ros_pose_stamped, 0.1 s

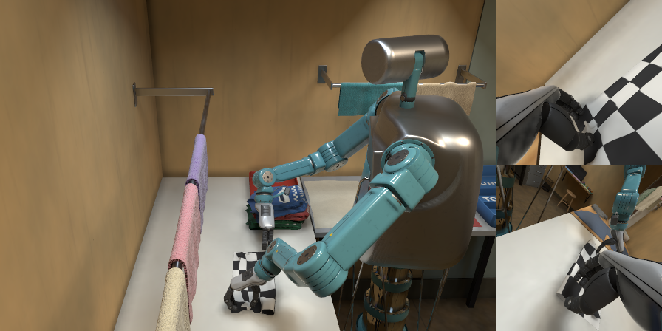R 417 -53 52, 0 0 -100, -19 98 0, 34, tips 15 22 125, 21 71 125, 4 71 125. L 443 217 15, 0 -1 -100, -96 -26 0, 37, tips 15 -20 124, 21 -72 125, 4 -73 125. Base. Camera 220 1208 986, 18 -88 -45, -98 -21 0
right_pose: {position: {x: 0.4166, y: -0.0532, z: 0.0519}, orientation: {x: -0.093, y: 0.996, z: -0.001, w: 0.001}}
right_gripper: {position: 0.0339}
right_thumb: {thumb_x: 0.0152, thumb_y: 0.0224, thumb_z: 0.1247}
right_index: {index_x: 0.0215, index_y: 0.0713, index_z: 0.1254}
right_middle: {middle_x: 0.0041, middle_y: 0.0713, middle_z: 0.1252}
left_pose: {position: {x: 0.4428, y: 0.2169, z: 0.0150}, orientation: {x: 0.795, y: -0.607, z: 0.002, w: 0.002}}
left_gripper: {position: 0.0373}
left_thumb: {thumb_x: 0.0150, thumb_y: -0.0200, thumb_z: 0.1244}
left_index: {index_x: 0.0212, index_y: -0.0720, index_z: 0.1253}
left_middle: {middle_x: 0.0041, middle_y: -0.0725, middle_z: 0.1252}
base: {forward: 0.0000, left: 0.0000, turn_left: 0.000}

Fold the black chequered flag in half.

right_pose: {position: {x: 0.4166, y: -0.0531, z: 0.0519}, orientation: {x: -0.093, y: 0.996, z: -0.001, w: 0.001}}
right_gripper: {position: 0.0335}
right_thumb: {thumb_x: 0.0150, thumb_y: 0.0229, thumb_z: 0.1247}
right_index: {index_x: 0.0210, index_y: 0.0715, index_z: 0.1254}
right_middle: {middle_x: 0.0041, middle_y: 0.0712, middle_z: 0.1252}
left_pose: {position: {x: 0.4419, y: 0.2168, z: 0.0149}, orientation: {x: 0.794, y: -0.607, z: 0.002, w: 0.001}}
left_gripper: {position: 0.0355}
left_thumb: {thumb_x: 0.0150, thumb_y: -0.0219, thumb_z: 0.1244}
left_index: {index_x: 0.0212, index_y: -0.0710, index_z: 0.1253}
left_middle: {middle_x: 0.0040, middle_y: -0.0721, middle_z: 0.1252}
